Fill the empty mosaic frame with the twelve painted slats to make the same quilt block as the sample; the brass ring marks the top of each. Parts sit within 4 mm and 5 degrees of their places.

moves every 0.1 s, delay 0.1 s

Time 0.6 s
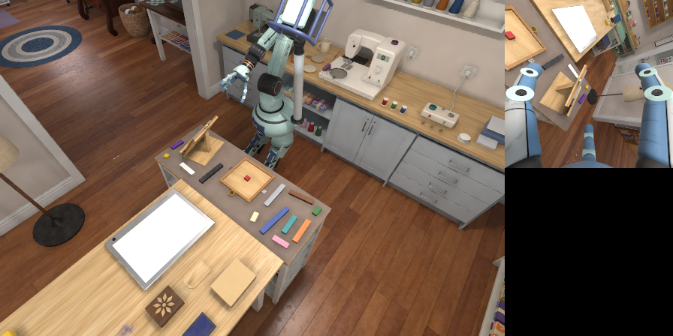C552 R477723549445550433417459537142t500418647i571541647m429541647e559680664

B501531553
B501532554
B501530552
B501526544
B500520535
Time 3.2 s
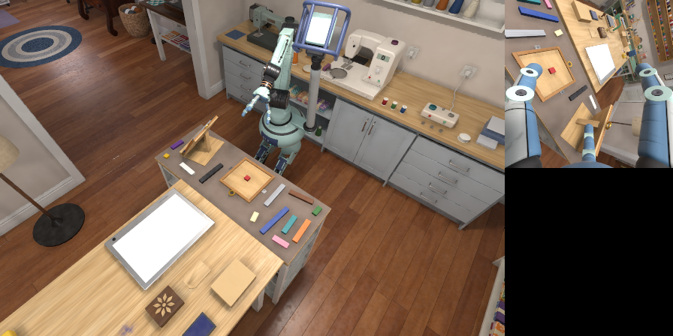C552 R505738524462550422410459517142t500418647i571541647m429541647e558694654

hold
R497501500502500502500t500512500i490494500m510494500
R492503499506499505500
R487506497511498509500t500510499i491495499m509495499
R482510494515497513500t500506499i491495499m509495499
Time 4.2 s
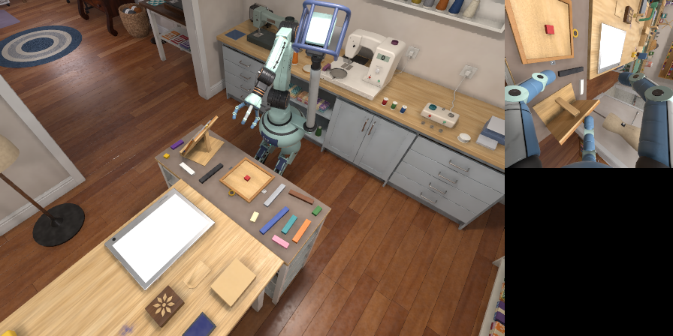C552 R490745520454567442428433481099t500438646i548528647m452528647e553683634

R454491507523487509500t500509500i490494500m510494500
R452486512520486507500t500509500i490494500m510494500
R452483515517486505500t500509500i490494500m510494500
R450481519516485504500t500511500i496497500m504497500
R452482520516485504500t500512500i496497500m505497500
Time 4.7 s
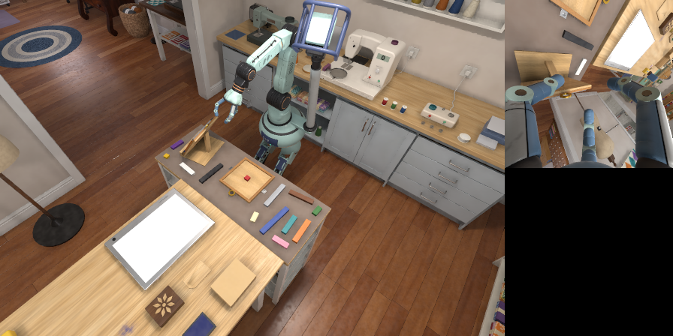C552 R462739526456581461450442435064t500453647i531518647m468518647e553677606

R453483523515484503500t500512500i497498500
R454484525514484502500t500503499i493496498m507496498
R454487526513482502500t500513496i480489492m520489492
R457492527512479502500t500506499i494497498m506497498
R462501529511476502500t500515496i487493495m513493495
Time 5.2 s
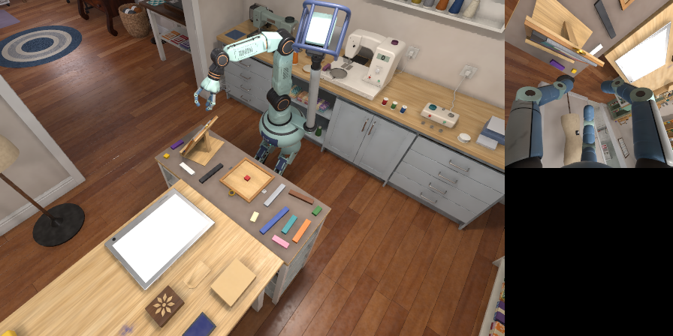C552 R437731539465589470478461411031t500470644i518510643m482510643e537678591

R468511529511473502500t500496502i511507504m489506504
R480524525509472502500
R490535521506471503500i512507504m488507504
R499541517504472504500t500497501
R503542515502473504500
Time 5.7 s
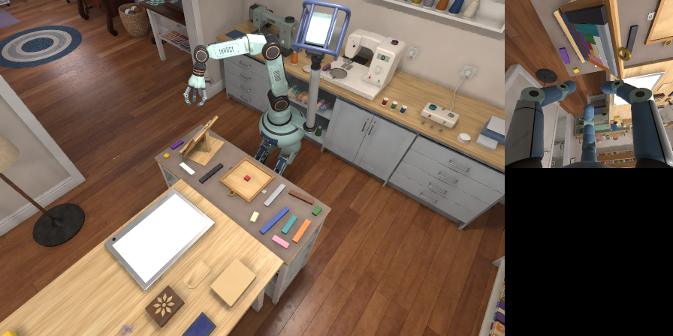C552 R425743553478592468528474407047t500468646i527516646m473515646e524680589

R502535513501475505500
R498525513500479505500
R495515511499485504500
R494507508499491503500
R497501504500496502500
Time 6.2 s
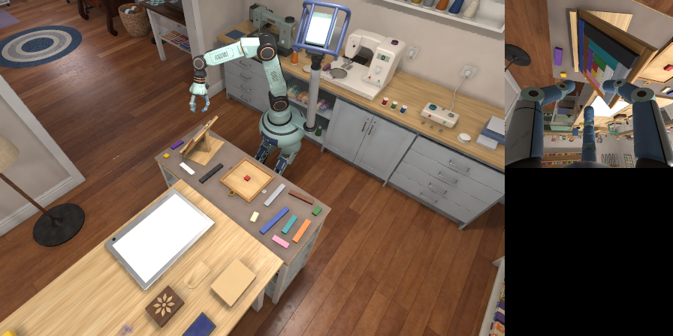C552 R425757559485591460562478425048t500468646i528516646m472516646e519681589

R499500501
hold
hold
R495500495500502500500
R488501490500504500500
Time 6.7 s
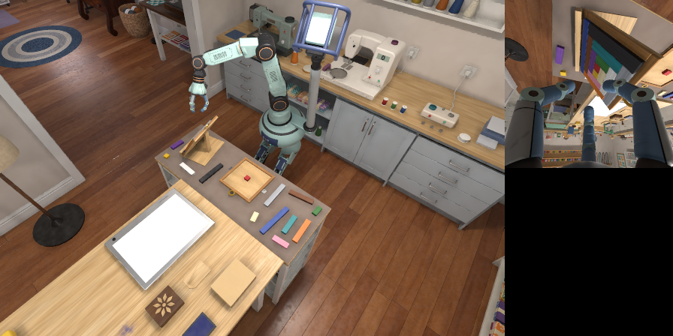C552 R424757560484590460564479426048t500468646i528516646m472516646e519681589

R476505482500507500500
R465510474499510500500
R455520466498512501500
R451528462499514501500
R449535460499515501500
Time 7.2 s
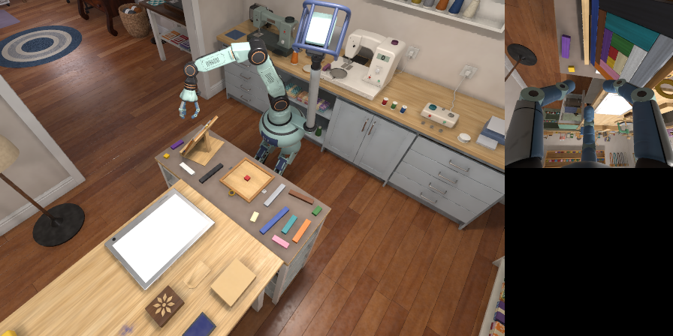C552 R406764547478590463550478417049t500468646i528516646m472516646e501689584

R448540460498515502500
R453541464498514502500
R461540470499512502500
R472537479499508502500
R483532487499505501500
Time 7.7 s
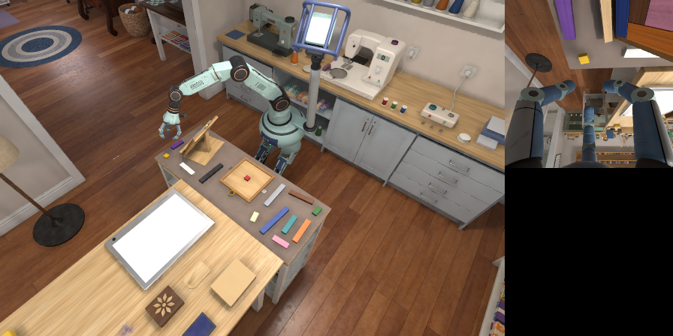C552 R382785528469590469529478407049t500468646i528516646m472516646e480708574

R492523495
R497516498
R500507500
hold
hold
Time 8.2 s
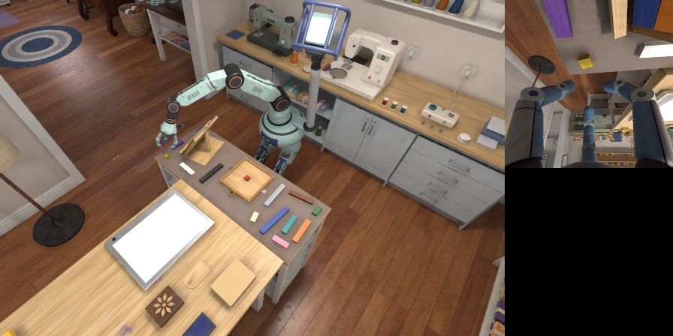C552 R378794526467589469526477406049t500468646i528516646m472516646e477712572

hold
R497507498500496500500
R494514497500490500500
R490524496500485500500
R489529495500482501500
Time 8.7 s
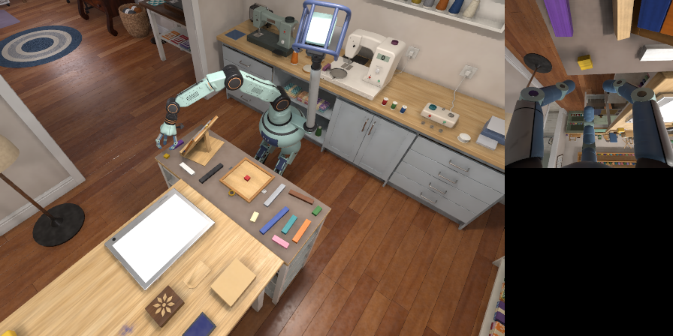C552 R377798525470589466536477409049t500468646i528516646m472516646e473717572

R491533496500485501500
R494531497500490500500
R496525498499494500500
R498517499
R500509500500500500500
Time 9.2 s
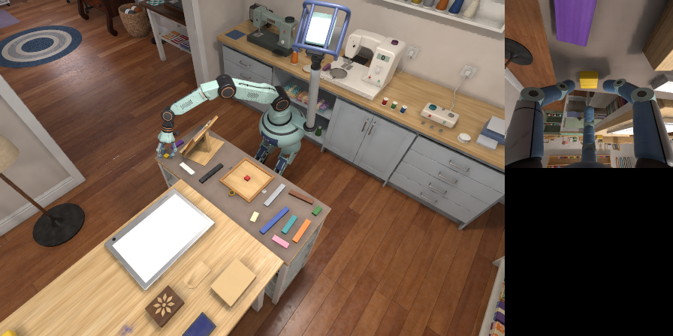C552 R373814523478589460554477419049t500468646i528516646m472516646e465729572

hold
hold
Rt500505500i495497500m505497500
Rt500512500i490494500m510494500
Rt500512500i490494500m510494500
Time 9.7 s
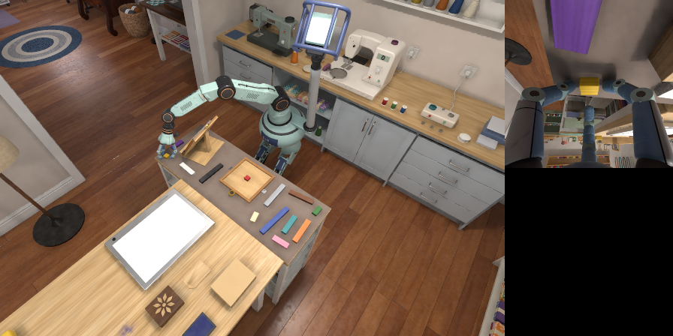C552 R373815523478589461554477419038t500473647i524514647m476514647e465729572

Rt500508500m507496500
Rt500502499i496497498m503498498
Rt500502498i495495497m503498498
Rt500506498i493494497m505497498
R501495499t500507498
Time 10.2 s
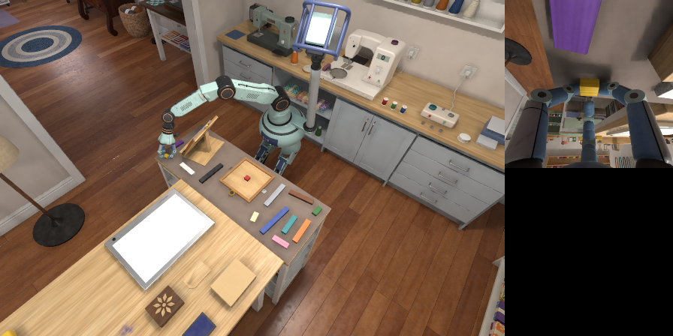C552 R373815523478589461554477419025t500478647i519512646m485509645e465729572

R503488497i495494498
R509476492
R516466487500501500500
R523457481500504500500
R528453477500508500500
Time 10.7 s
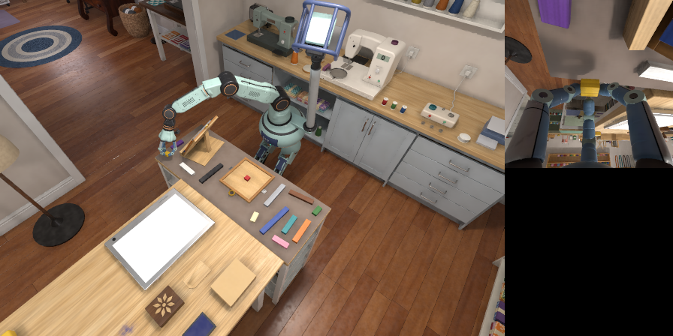C552 R380801517476589461551477417023t500479647i519513647m488507644e473719570

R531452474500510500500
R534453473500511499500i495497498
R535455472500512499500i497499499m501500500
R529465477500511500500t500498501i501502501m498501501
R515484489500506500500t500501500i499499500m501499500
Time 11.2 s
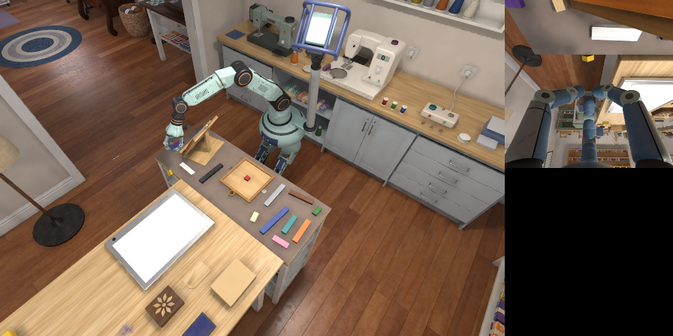C552 R396778504469589466535477409014t500484645i513507644m488507644e488705567

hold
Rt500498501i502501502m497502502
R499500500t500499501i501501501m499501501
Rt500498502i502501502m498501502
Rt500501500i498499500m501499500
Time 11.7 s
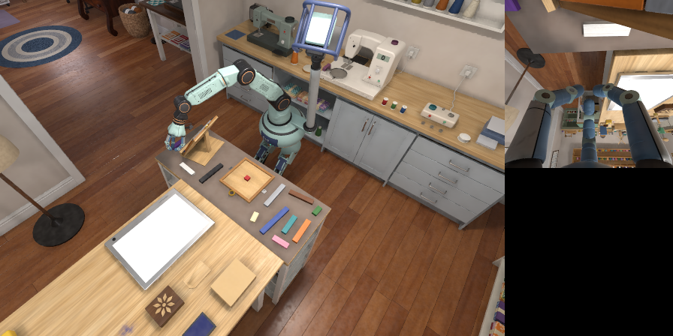C552 R398776503468589467532477408017t500483646i514508646m486508646e491702567

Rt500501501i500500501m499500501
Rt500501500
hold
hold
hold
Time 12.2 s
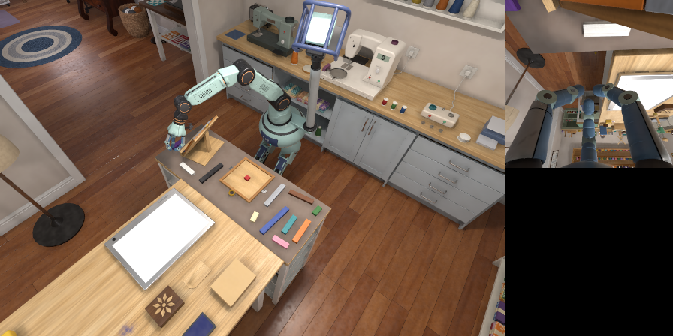C552 R397776503468589467532477408016t500484647i514508647m486508647e491702567

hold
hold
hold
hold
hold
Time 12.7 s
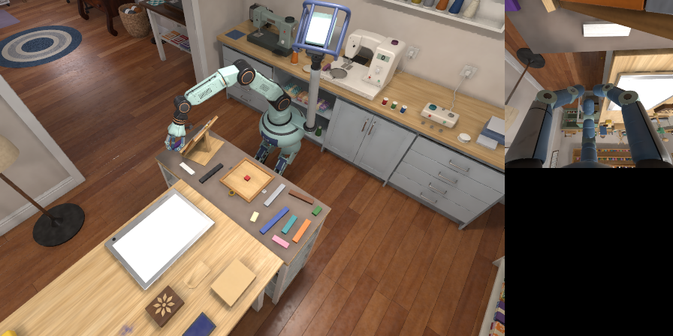C552 R397776503468589467532477408016t500484647i514508647m486508647e491702567

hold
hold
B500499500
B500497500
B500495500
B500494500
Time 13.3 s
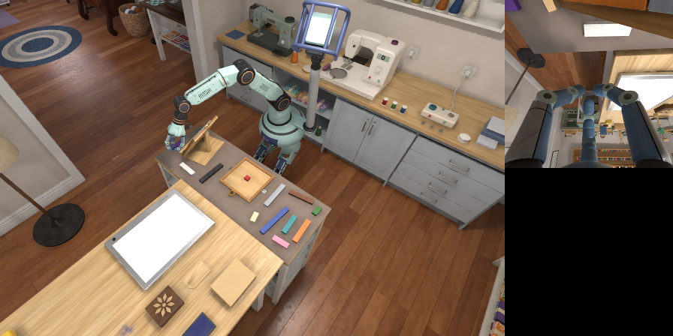C552 R397776504468589467532477408016t500484647i514508647m486508647e490702567

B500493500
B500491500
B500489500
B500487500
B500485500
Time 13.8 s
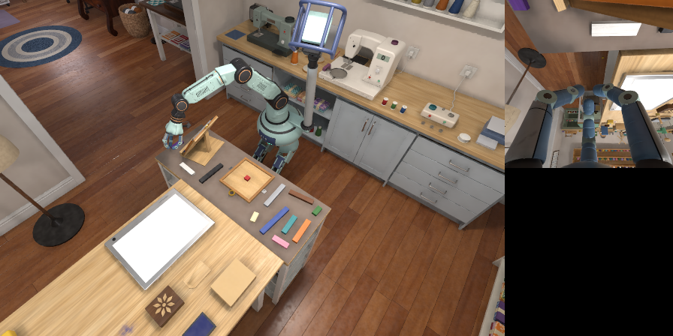C552 R393776507468589467532477408016t500484647i514508647m486508647e487702570

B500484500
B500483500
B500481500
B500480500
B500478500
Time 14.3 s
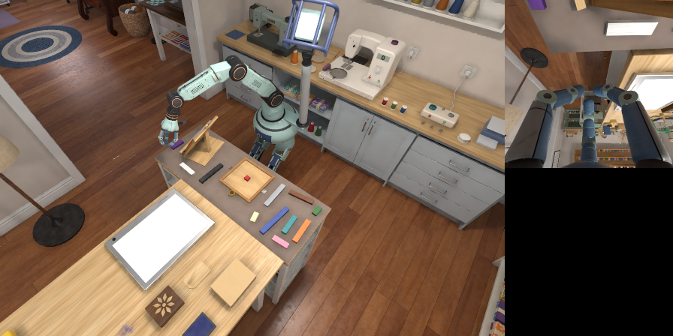C552 R385776513468589467532477408016t500484647i514508647m486508647e479702577

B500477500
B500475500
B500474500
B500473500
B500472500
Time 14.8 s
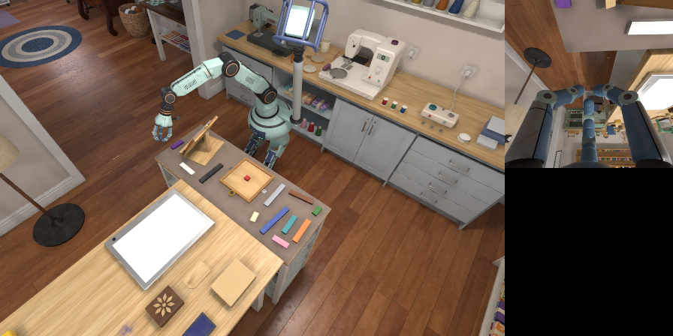C552 R375776522468589467532477408016t500484647i514508647m486508647e468702586

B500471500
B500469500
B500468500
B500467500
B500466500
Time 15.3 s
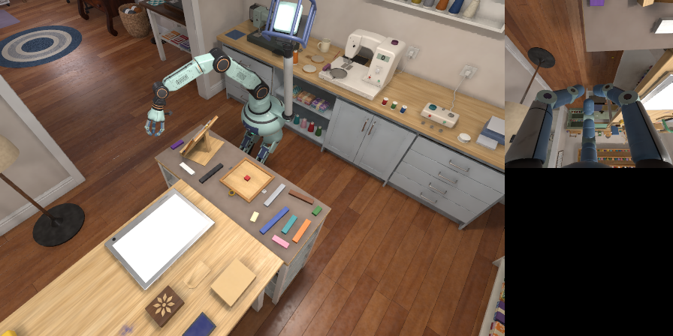C552 R362776533468589467532477408016t500484647i514508647m486508647e455702597

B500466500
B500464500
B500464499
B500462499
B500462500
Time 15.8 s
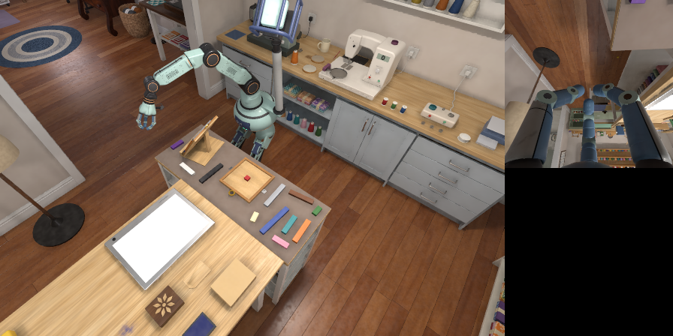C552 R347776547468589467532477408016t500484647i514508647m486508647e440702610

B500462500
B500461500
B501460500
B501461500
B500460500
